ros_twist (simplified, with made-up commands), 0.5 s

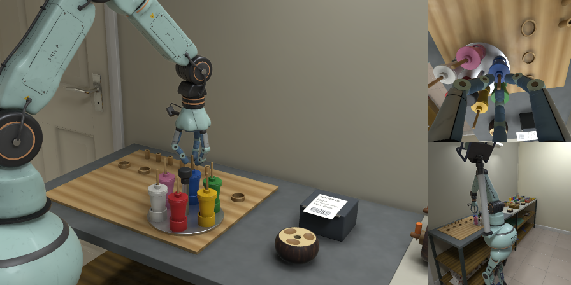R 445 -151 151, -1 2 -100, 77 -64 -2, 22, tips 0 -19 147, 17 9 147, -16 10 147. Base. Camera -617 -914 683, 79 51 -35, 55 -84 1

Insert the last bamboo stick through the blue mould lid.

twist: {linear: {x: -0.002, y: -0.016, z: 0.171}, angular: {x: -0.02, y: -0.01, z: 0.00}}
gripper: {position: 0.079}
thumb: {thumb_x: 0.000, thumb_y: -0.059, thumb_z: 0.000}
index: {index_x: 0.048, index_y: 0.028, index_z: 0.000}
middle: {middle_x: -0.048, middle_y: 0.030, middle_z: 0.000}
cmd_vel: {linear: {x: 0.000, y: 0.000}, angular: {z: 0.000}}
